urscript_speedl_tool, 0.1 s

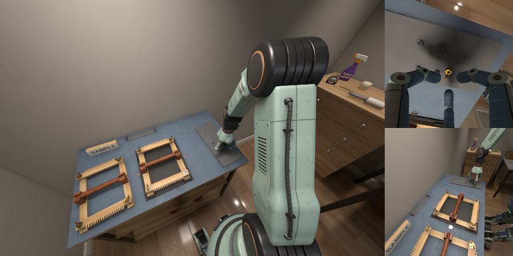R 175 659 446, -1 100 -1, 20 -1 -98, 32, tips 0 -24 132, 20 12 133, -21 12 133. Base. Camera 710, 0 74 67, 100 0 0

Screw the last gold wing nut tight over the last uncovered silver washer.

speedl(in_tool([0.000, 0.000, 0.000, 0.00, 0.00, 0.00]), a=5)
rq_move(198)
set_thumb([0.000, 0.000, 0.000])
set_index([0.000, 0.000, 0.000])
set_middle([0.000, 0.000, 0.000])
set_base([0.000, 0.000, 0.00])
